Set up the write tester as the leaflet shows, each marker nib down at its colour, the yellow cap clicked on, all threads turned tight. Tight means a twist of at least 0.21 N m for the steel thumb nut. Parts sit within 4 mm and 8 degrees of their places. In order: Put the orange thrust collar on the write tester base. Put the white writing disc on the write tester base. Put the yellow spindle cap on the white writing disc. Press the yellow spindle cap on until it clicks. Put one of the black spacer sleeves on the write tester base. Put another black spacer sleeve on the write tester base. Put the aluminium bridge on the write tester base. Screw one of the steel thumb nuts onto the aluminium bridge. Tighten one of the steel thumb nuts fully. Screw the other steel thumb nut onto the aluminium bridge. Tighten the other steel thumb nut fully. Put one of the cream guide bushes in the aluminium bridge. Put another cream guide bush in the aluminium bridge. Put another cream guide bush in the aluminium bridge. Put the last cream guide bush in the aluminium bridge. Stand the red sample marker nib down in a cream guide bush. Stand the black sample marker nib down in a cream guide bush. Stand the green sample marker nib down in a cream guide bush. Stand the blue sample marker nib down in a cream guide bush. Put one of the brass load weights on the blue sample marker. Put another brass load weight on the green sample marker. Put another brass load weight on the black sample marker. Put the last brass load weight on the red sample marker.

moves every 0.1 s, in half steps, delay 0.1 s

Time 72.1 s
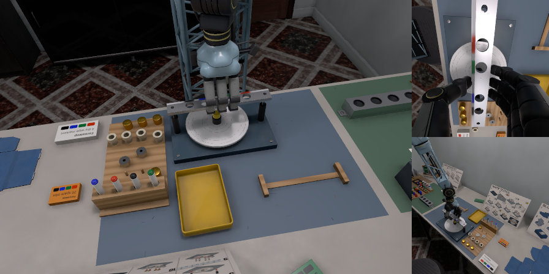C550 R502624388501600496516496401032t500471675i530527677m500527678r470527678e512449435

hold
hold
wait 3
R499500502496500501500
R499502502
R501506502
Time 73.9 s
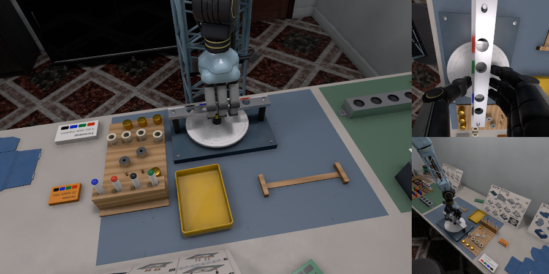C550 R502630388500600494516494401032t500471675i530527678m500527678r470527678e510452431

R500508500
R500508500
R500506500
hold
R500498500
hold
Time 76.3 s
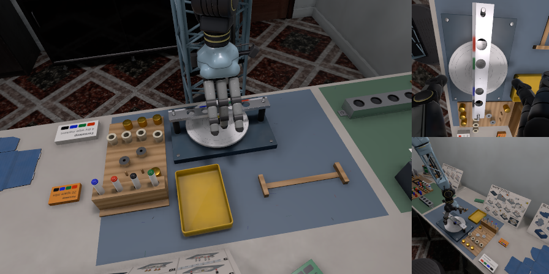C550 R501624388500600494513494401137t500418676i530625657m500578678r470624657e511449436

R445476475499542498500t500508500m500490500
R426486468499556498500t500507500m500490500
R416496464499564498500t500506500m500489500
R416500462499566498500t500507500m500489500
R414502463502566499500t500508500m500489500
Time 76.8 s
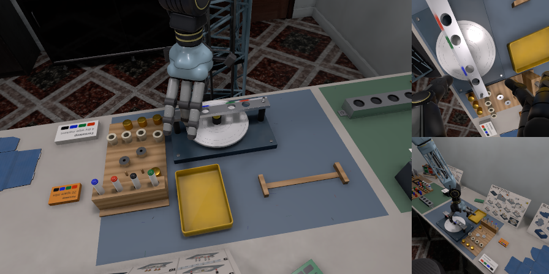C550 R482620379499600494462494408110t500429676i530625657m500562678r470624657e509451433

R412506464502566499500t500508500m500489500
R416510462500564500500t500509500m500489500
R414514463500564500500t500509500m500488500
R414518463499564498500t500509500m500488500
R414522463499564498500t500509500m500488500
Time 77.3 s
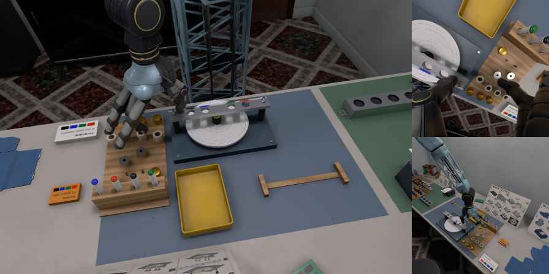C550 R459623368498600496415497447081t500440676i530625657m500545678r470624657e506461421

R414526463502564499500t500509500m500489500
R418534464502562499500t500509500m500495500
R423544465500560500500t500509500m500496500
R433552472500550500500t500510500e478572448
R454556480500534500500t500511500e479564458
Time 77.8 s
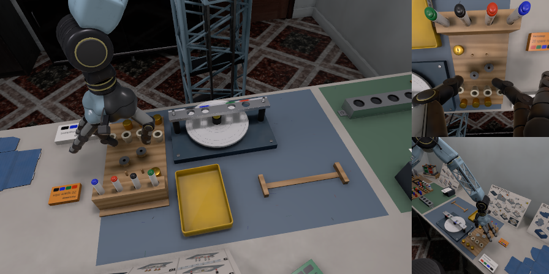C550 R438634359499600500400499501058t500453676i530625657m500535678r470624657e501480405

R476550488500518500500t500502499m500497499e481546472
R489534497498508501500t500507498i500497503m500488497r500497503e487526485
R498518501t500503499i500499500m500501500r500501500
R502508501t500505500i500500499m500504501
Ri500502498r500501499
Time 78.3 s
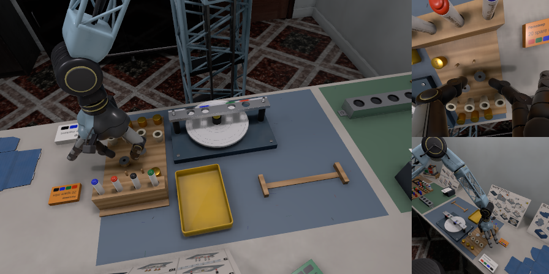C550 R434642357499600500401499511047t500461675i530623658m500532678r470625657e498487401

hold
hold
hold
R500516500t500503500m500498500
R500530500t500502500i500499501m500496499r500499501
R499532498t500508499i500494505m500486497r500495505
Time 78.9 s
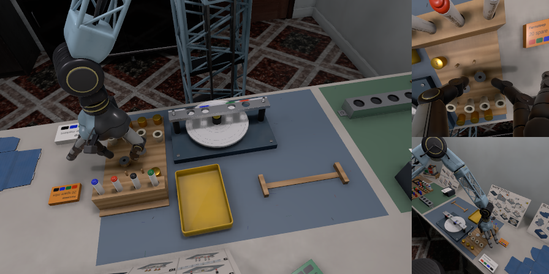C550 R434645357499600500401499510046t500464676i530625656m500533678r470624657e497489400

R498522499t500502500i500500501m500499500r500501500
R499512502t500506499i500498501m500493499r500498501
Rt500498501i500503498m500506502r500502498
Rr500503497
Rr500505496
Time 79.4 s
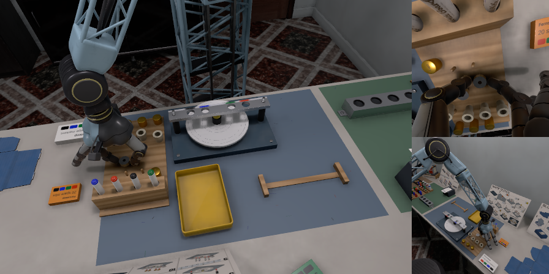C550 R434649357499600499401499510036t500468675i530624657m500528678r470620661e496491399

Rt500501500m500498500
R502500499500498500500t500505500m500493500
Rt500508500m500490500
Rt500510500m500495500
Rt500505500m500495500
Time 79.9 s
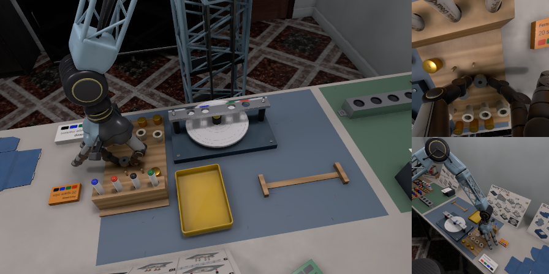C550 R434649357499600499400499509028t500472676i530624658m500524678r470625657e496491399

Rt500501499m500495498
Rt500504498i500498501m500488496r500497503
Rt500508497i500494505m500483494r500493506
R500498500t500510497i500491507m500483494r500493506
R505482503500490500500t500511496i500493505r500492506
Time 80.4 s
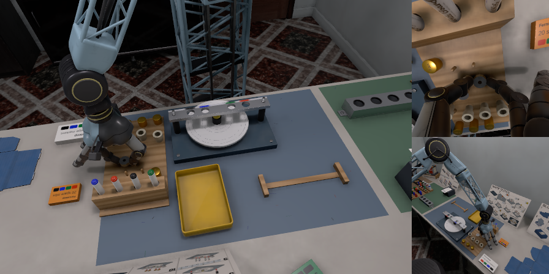C550 R434649357499600499400500510024t500474676i530617664m500521678r470620661e496491399

R511464507500476500500i500495503r500492506
R521456515500458500500i500499501r500492506
R529458521500442500500t500510497i500501499r500492505
R532460522500434500500r500492505
R534464523500432500500r500493504
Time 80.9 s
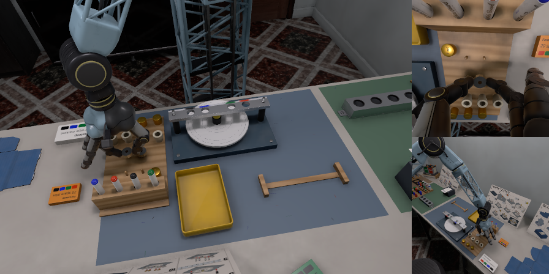C550 R439639360499600499404499473024t500474675i530605672m500521678r470608670e495478407

R534468523500432500500r500493504
R534470523502432499500
R534472523502432499500i500505497r500495502
R533472521502434499500
R532472522501434498500r500497501
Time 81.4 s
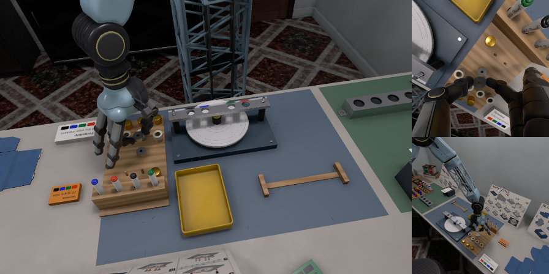C550 R449631367499600498440498420024t500474675i530604673m500521678r470599675e493466418

R534474523501432498500r500496502
R532476524500432500500e496468535
R533476521500434500500
R535476521500434500500
R532478522500434500500
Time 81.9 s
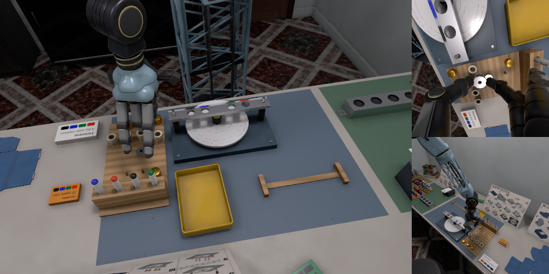C550 R458624373500600498500498400024t500474675i530608671m500521678r470595677e490457428

R532480524502434499500
R533480521502432499500
R533484521500432500500
R532486522500434500500
R529494521500442500500
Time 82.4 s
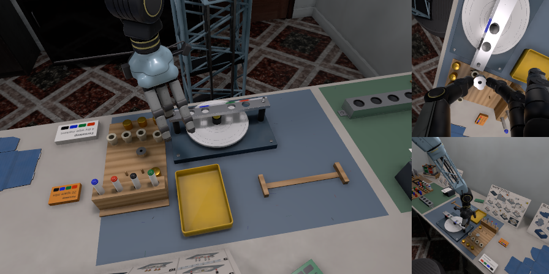C550 R466619379500600498561498420024t500474675i530608671m500521678r470594677e488451436

R524504518500452500500
R515514510502472499500
R505518503
R500512500
hold
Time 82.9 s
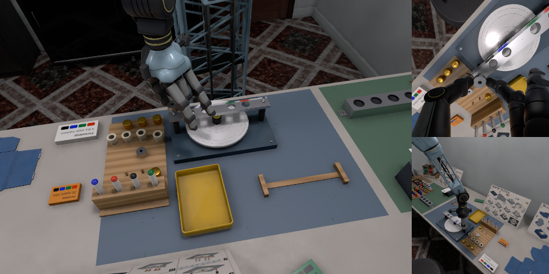C550 R471622382500600499581499442024t500474675i530608671m500521678r470594677e486451436

hold
hold
hold
R500500500
hold
hold
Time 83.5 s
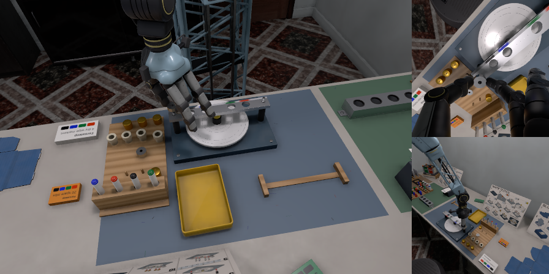C550 R471622382501600499581499441024t500474675i530608671m500521678r470594677e486451436

hold
R501502502
R500504500
R498504501
R498504501
hold
R502502499
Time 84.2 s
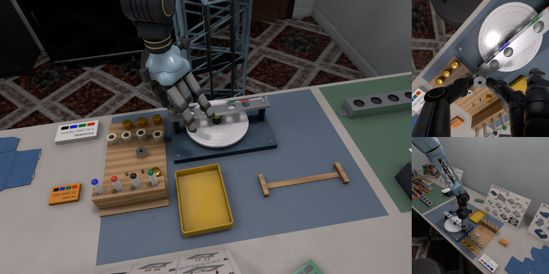C550 R470623382501600499581499441024t500474675i530608671m500521678r470594677e485452435

R502504499
R500506500
R500500500
R500496500
hold
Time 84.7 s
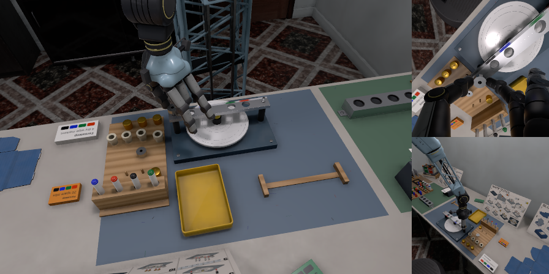C550 R470623382501600499581499441024t500474675i530608671m500521678r470594677e485452435

hold
hold
hold
hold
R500500500
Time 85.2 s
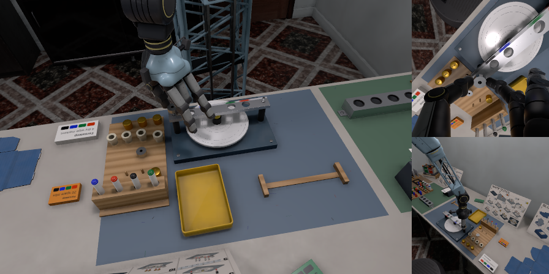C550 R470623382501600499581499441024t500474675i530608671m500521678r470594677e485452435

R500502500
R500504500
R500506500
R500508500
R500508500
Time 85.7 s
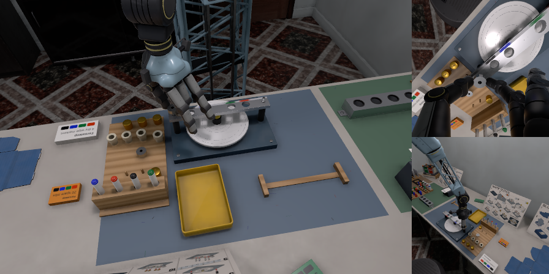C550 R470624382501600499581499441024t500474675i530608671m500521678r470594677e485453434

R500506500
hold
hold
R500500500
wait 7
R500500500500548500500
